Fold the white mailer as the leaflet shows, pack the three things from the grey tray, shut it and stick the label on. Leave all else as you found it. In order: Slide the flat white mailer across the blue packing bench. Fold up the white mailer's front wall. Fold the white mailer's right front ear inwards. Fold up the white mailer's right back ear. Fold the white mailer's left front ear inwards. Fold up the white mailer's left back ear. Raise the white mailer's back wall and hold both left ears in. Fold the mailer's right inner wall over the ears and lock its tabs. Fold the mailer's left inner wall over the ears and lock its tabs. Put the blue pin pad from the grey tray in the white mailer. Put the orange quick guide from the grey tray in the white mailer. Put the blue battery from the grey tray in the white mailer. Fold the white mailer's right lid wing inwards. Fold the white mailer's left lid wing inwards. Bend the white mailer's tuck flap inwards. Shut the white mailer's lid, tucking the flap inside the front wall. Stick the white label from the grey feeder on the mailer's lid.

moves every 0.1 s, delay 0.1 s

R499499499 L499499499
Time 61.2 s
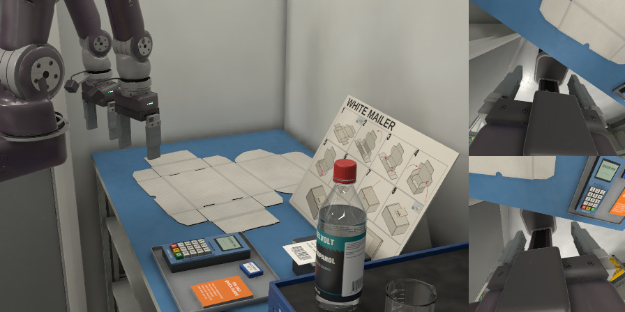C522 R450630585500600501569500427094e435508564 L418642645500600500569500428094e393521630

R499502499 L499502499
R499509499e501510501 L499509499e500510500
R500516500e499517499 L499516500e500517500
R499518500e498519498 L500517500e499519499
R499513500e499514499 L500513500e499514500
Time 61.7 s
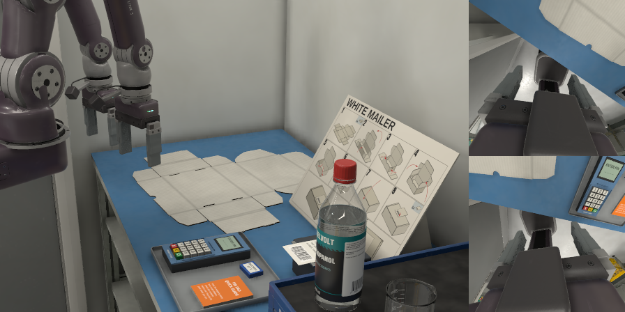C522 R450636585500600501569500427094e435514565 L418648645500600500569500428094e393527630

hold
hold
L499499499
hold
hold
B500500499
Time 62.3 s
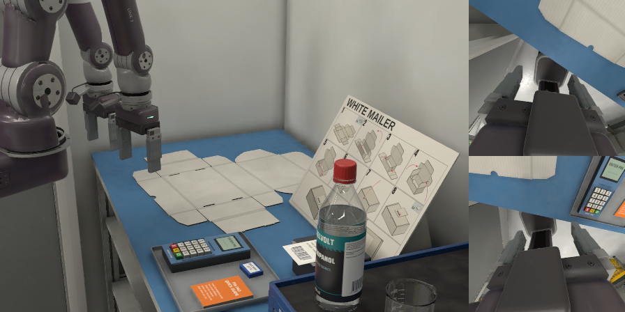C522 R450637585500600501569500427094e435515565 L418650645500600500569500428094e393528630

B501501490
B502503475
B503504458
B504505445
B505506435
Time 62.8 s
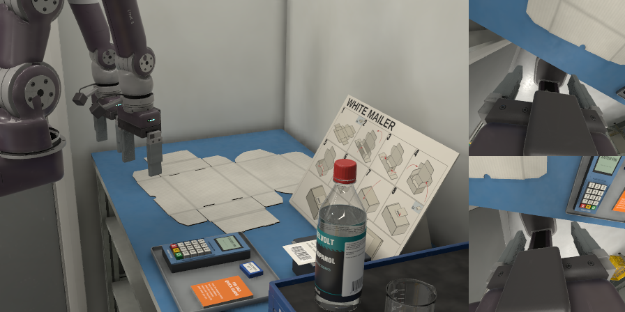C522 R453637578500600501561500420094e435515559 L427650641500600500561500421094e401529629

B505507429
R499499499 B505507429
B505507433
B505506442
B503504454
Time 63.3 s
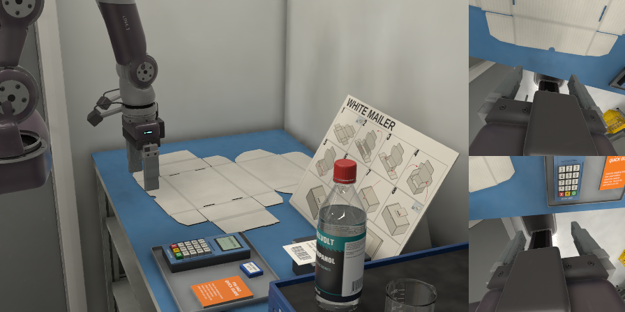C522 R455637561501600501540500408094e433515547 L445650629500600500540500408094e417528623

B502503470
hold
hold
hold
R503505508 L498503507 B500500499
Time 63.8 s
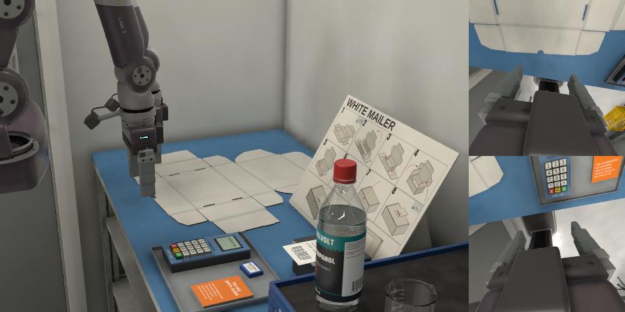C522 R455637557501600501535500406094e432515544 L449650625500600500535500406094e421528621

R508512517500499501500 L496508516499499500500
R514521529500498502500 L494514528498498501500
R518528538501497502500 L493518537498497501500
R521531543501497502500 L492521541498496501500
R521532544501497502500 L491521542498496501500
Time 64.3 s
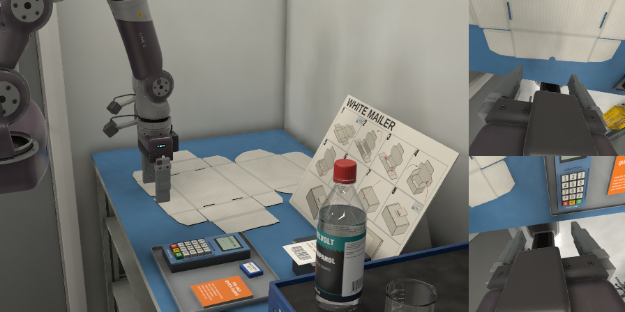C522 R463649572497600500538502407094e443528556 L447657640498600496538497408094e423535633

R521532545502497502500 L490521542498497501500
R521532544502497502500 L490521542499497501500
R522531544502497502500 L491521541499497501500
R521530542502497502500 L492519539499497500500
R516524533 L493515531499497500500
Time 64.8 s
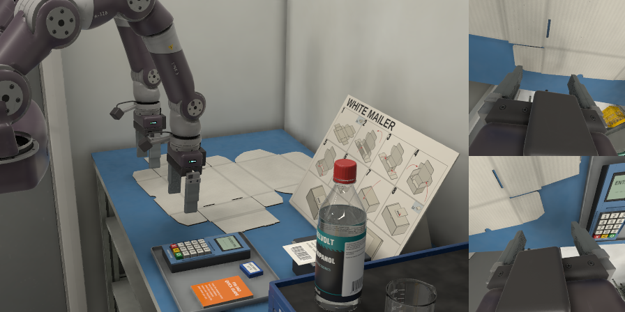C522 R474666595491600501543505410094e451550571 L442669661497600492544494410094e422547651

R511516523501499500500 L494510521
R506507511501499500500 L497504510
R502502503 L499500503
hold
hold
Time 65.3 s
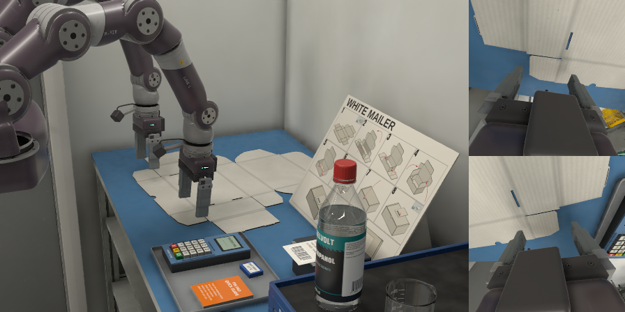C522 R477670602491600502544506410094e453557574 L441672667497600492545494411094e421550655

hold
hold
R500498499
L499498498
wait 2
R499499499
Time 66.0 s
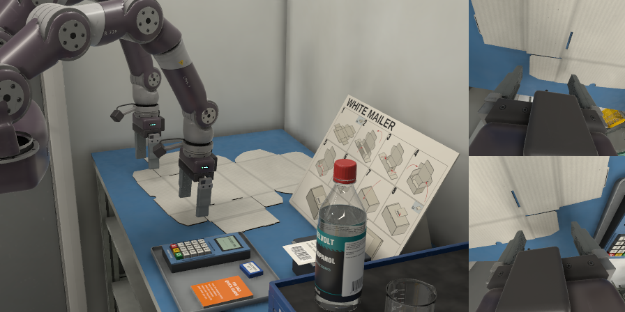C522 R477670602491600502544506410094e453557574 L441672667497600492545494411094e421550655

hold
R499501500 L499502499500499500500
R498506502501499500500 L499507498
R496512505501498500500 L499512498500499501500
R495517507500498499500 L499516498500499500500
R495517507500498499500 L500516497500499500500
R495513506 L501511495
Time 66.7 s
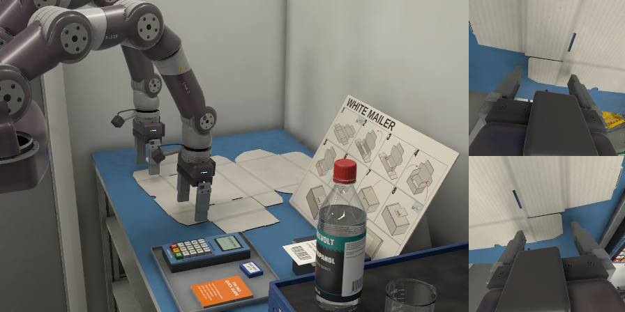C522 R476676604491600502546506411094e452562577 L441678667496600491547494412094e422556656

R496507505 L502505493
R496502505501500500500 L502501492
R496501505 L502500493
R497501504
hold
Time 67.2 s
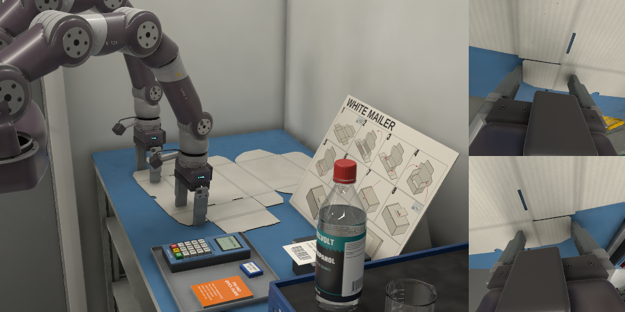C522 R475678606492600501547505412094e451564578 L442680664496600492547495412094e424557655

hold
R495500503 L498499496
R492499502 L493499496498501499500
R485499501502502501500 L485499495498503499500
R477499499502503501500 L476499494499504500500
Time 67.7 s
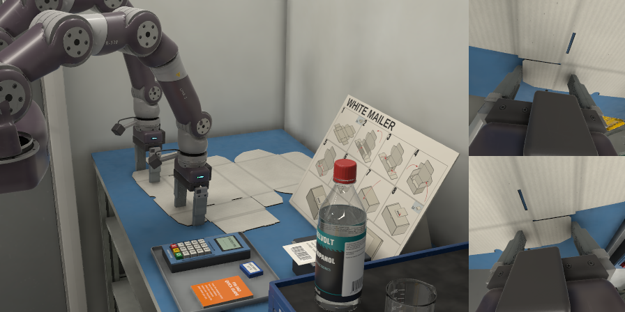C522 R474678606492600501547504412094e450563579 L440680664496600492546495411094e423556655

R471498497502504501500 L470499495499505500500
R469498496502504501500 L469499495499505500500
R469499496501504501500 L469499496499505500500
R469499495501504501500 L470500496499505500500
R469499495501504501500 L474500497499504500500
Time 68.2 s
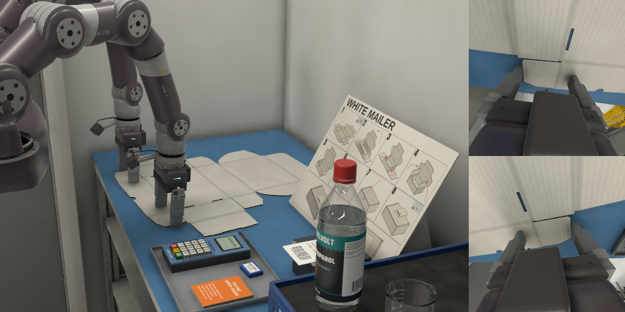C522 R458678604492600503541506409094e444558581 L424679663496600492537494407094e416553659

R469499494501504501500 L479500497499503501500
R470499495500504501500 L486499499499502501500
R473499495500504500500 L492496501
R481499496 L498489503499502500500
R490498496 L504483502499506499500
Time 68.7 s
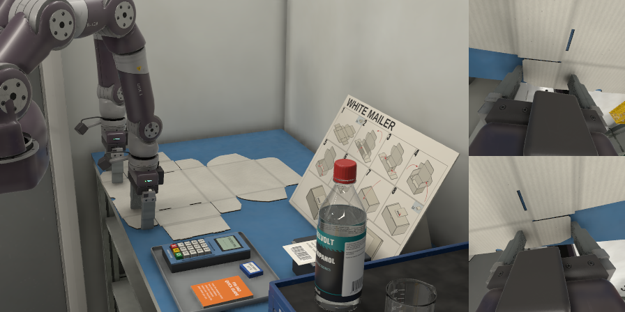C522 R445678602493600503535506406094e437555583 L418679664495600492534494406094e413551660

R496495494500501501500 L518482498497517498500
R500490494500499501500 L531484494495529497500
R501484499501492500500 L541488491494538496500
R498481505501483499500 L545492490494542494500
R495484514501471498500 L545496490494544492500
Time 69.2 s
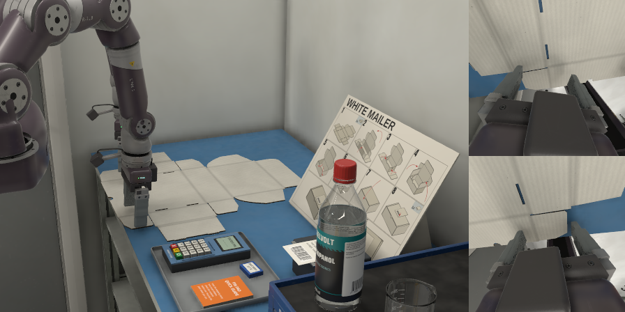C522 R443674601492600504542507409094e435550581 L432671662495599487489486402094e418549654

R493488521502461497500 L544500490495543489500
R492492524502455496500 L543505490495542486500
R492494524502454495500 L541510490496541484500
R490497524500455492500 L538512490496539483500
R488500524500457490500 L534512491497534485500
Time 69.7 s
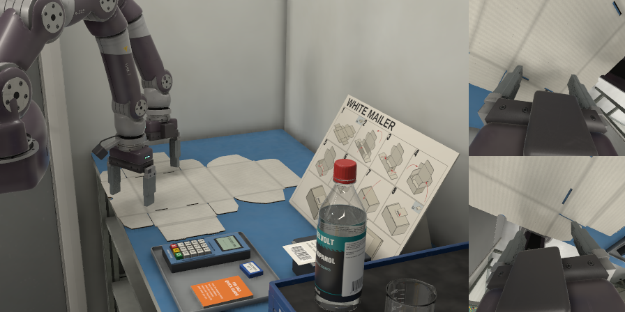C522 R439669614500600502595501469094e426548587 L457675657504597478417491445094e425558651

R487502524500458489500 L523511494498523489500
R487503523500460489500 L512511497499512493500
R489501519500468490500 L504509498
R492501513500478493500 L501506499500501499500
R496500506501489497500
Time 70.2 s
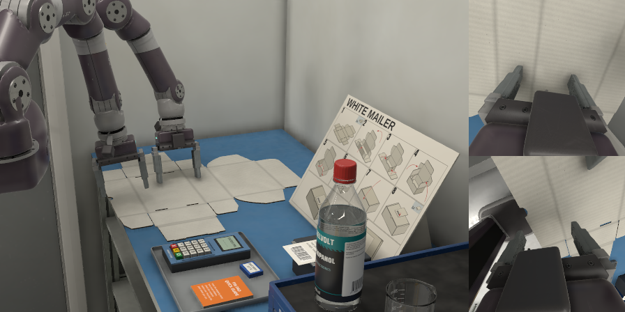C522 R433670625515599505595484528094e415552592 L463679655509596474406500466094e427565651

R500500501501496499500
hold
L499504499
R500500500
R501505501499500501500 L499506499
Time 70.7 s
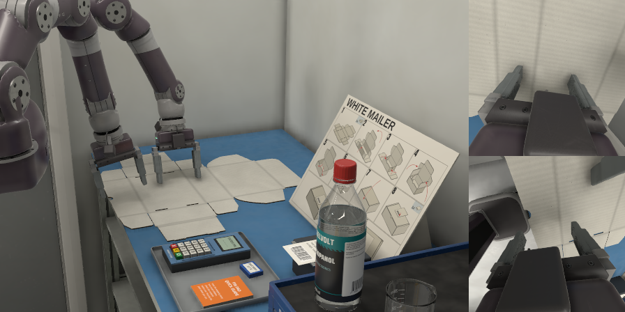C522 R433670626517598507592482534094e415552592 L463679655509596474406499466094e427565651

R502511503499499502500 L499507499
R504517504499498502500 L499509499
R505520505500498502500 L499510499
R506516504
R507508504500500501500
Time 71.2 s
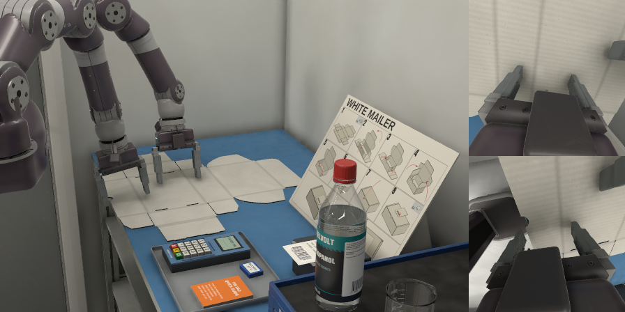C522 R435678628514599506592485536094e418560595 L463679655509596474406500466094e427565651

R507498503499500501500
R507490503499500503500
R510482505502499506500
R515477507505499509500
R521475511510499510500 L499510498
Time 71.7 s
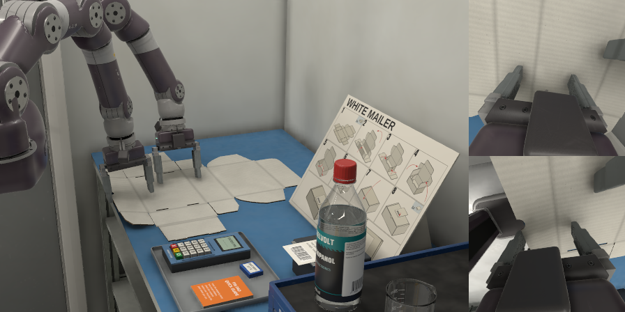C522 R438673629504600506593494537094e423556593 L464679656509596474406500465093e427566651

R527475514515499509500
R535480516515500505500
R541489517512500501500
R541501516507500498500
R537507515
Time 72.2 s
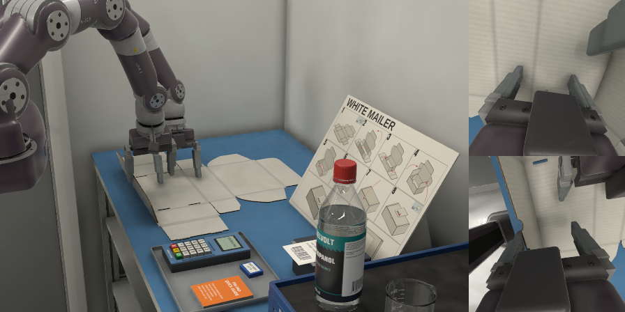C522 R453665635493597525593497537094e436554586 L464679656509596475406500465094e427565651

R530512512
R523513509
R511508504
R500497500499500497500
R488483494497500496500
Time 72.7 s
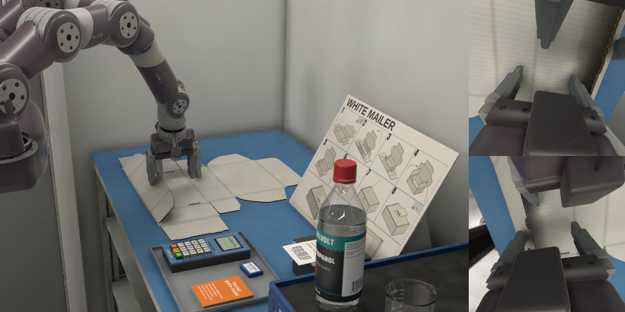C522 R461668638494597524593496537094e439561587 L464679656509596475406500465094e427565651

R479472488494500496500
R479470476492501497500
R485475465489501498500
R493484453488500500500
R499492445488500500500
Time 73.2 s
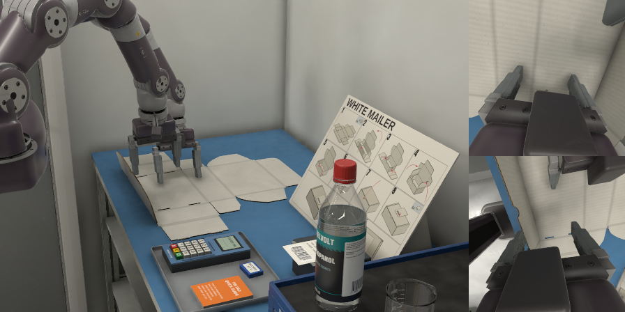C522 R453656624499600510593498537094e433544583 L464679656509596474406500465094e427565651

R502498443491500500500
R502500446494500499500
R501501456
R501501469
R501501484498500500500
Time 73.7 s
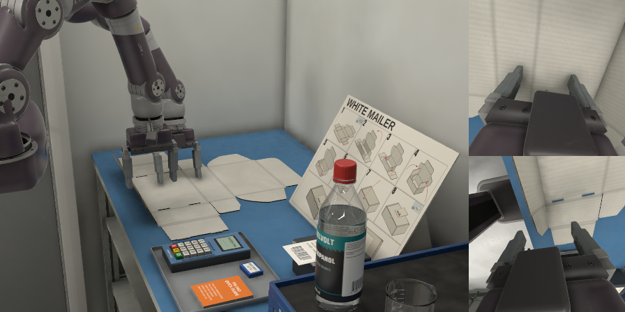C522 R454656600500600501593500537094e435537575 L464679656509596475406500465094e427565651

R500500494
hold
hold
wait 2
R501500500
R502501500
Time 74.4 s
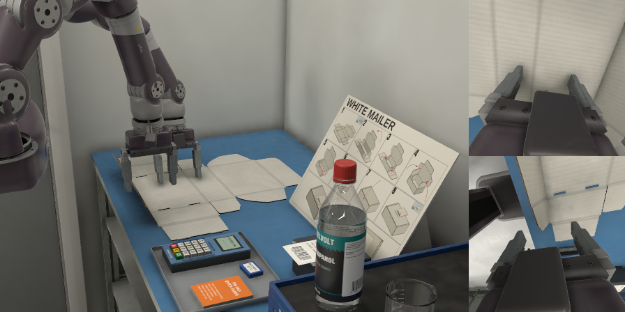C522 R454656599500600500593500537094e435537575 L464679656509596475406500465094e427565651

hold
hold
hold
R502509497
R505519495501500499500
R509531494501500498500
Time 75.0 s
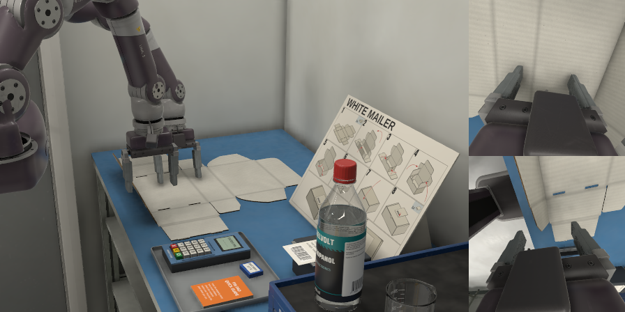C522 R454659598500600500593500537094e437540576 L464679656509596475406500465094e427565651

R512536495502500497500
R517532500502500496500
R521523506503500495500
R525514510504500495500
R527506512505500497500
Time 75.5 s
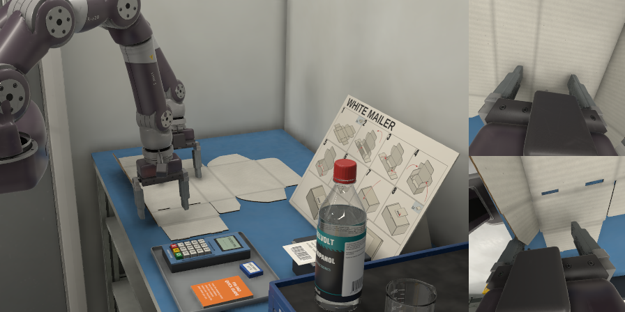C522 R463674599506600503593493537094e444553578 L464679656509596475406500465094e427565651

R527502515505500499500
R525500519504500501500
R520499525503500504500
R514499531502500506500
R505499536500500508500
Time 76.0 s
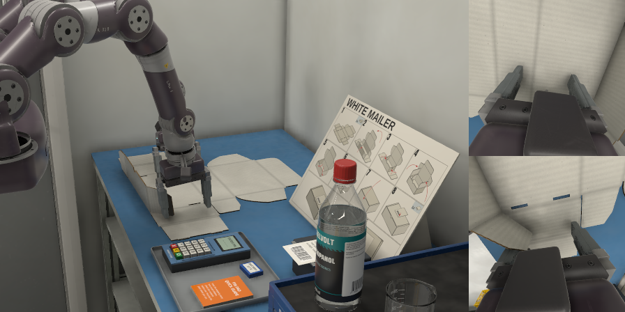C522 R475675609503599510593493536094e449559578 L464679656509596475406500465094e427565651

R495499537498499509500
R484500533497499508500
R475502526496500505500
R471504516497500503500
R471504507498500502500
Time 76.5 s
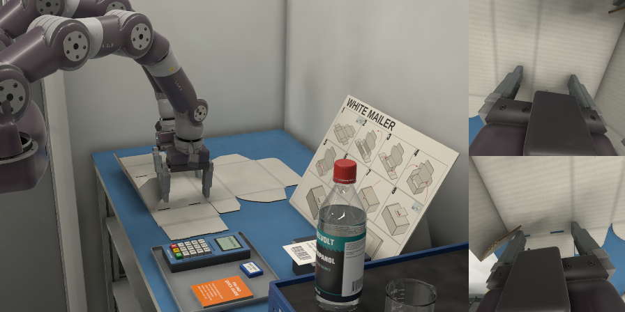C522 R468675625491599505592507537094e444567586 L464679656509596475406500465094e427565651

R477503500
R485500498
R494497498
R503491500500500500500
R513478503501500498500
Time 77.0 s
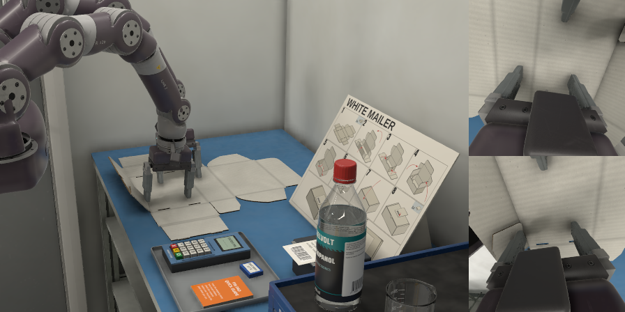C522 R460675626489599504592508537094e441565587 L464679656509596475406500465094e427565651

R521466504501501497500
R525460503501505497500
R526462499501512496500
R526474494501524497500
R526486489500536498500
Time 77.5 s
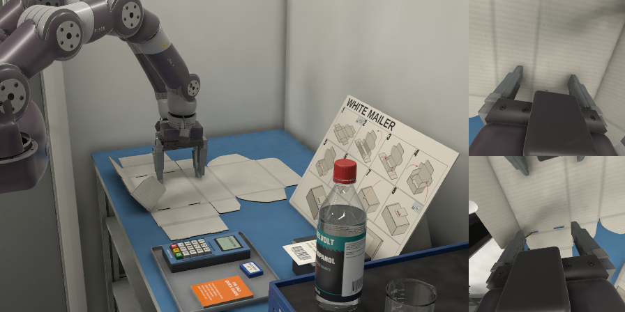C522 R471658626496600507597502525094e443553582 L464679656509596475406500465094e427565651

R526495487500544499500
R527499486500547499500
R527508487501547499500
R528517491503547499500
R530527494504547499500
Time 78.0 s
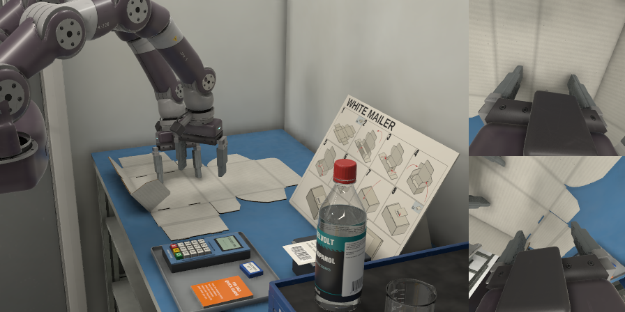C522 R485658620503600508585502448094e449555578 L464679656509596475406500465094e427565651

R529532495505545499500
R523528497505535499500
R516519498504524499500
R508510499502513499500
hold
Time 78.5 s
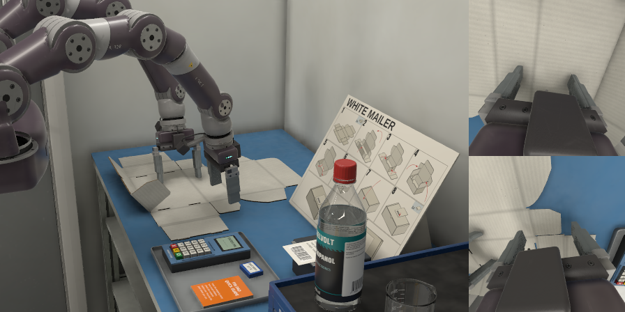C522 R497670618510599512538507408094e454567577 L464679656509596475406500465094e427565651

hold
hold
hold
hold
R501505500500500500476
R501511501
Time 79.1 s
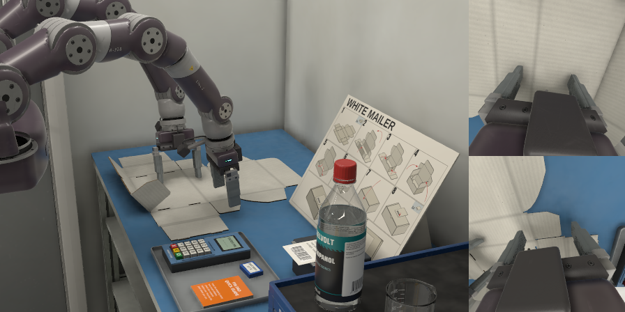C522 R497671618511599512537507407092e454568577 L464679656509596475406500465094e427565651

R500516501
R500516503500499500500
R498513504
R498507506
R498503506
